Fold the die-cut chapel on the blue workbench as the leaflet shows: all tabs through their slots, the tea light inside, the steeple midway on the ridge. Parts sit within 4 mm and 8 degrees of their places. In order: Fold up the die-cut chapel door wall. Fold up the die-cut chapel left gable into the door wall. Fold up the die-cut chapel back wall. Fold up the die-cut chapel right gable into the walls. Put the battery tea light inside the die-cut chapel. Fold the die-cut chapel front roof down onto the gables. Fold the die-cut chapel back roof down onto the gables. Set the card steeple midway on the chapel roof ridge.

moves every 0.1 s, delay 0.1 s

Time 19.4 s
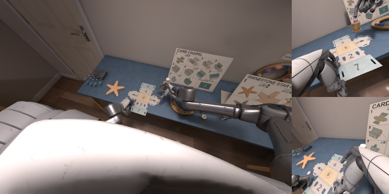C561 R524659346428569494504514599043t512510630i517591632m507547580r489543571e626592274 L471690328524597494475501403028t515480623i517418624m506453580r489456571e389627246 E518561

Lt500496500i501505498m500500498r500500498
Lt500495500i501506498m500500497r500500497
Lt500494498i500508498m500500497r500500497
Lt500493498i501509498m500500497r500500498
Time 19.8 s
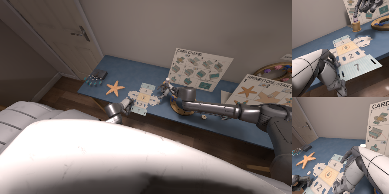C561 R524659346428569494504514599043t512510630i517591632m507547580r489543571e626592274 L471690328524597494475500403028t515480623i517418623m506453578r489456569e389627246 E518561

Lt500492498i501510498r500500498
Lt500491499i501511498
R499502499 L501502499t500490499m500500499r500499499
R495515503 L504500502t500489498i501512497r500499499
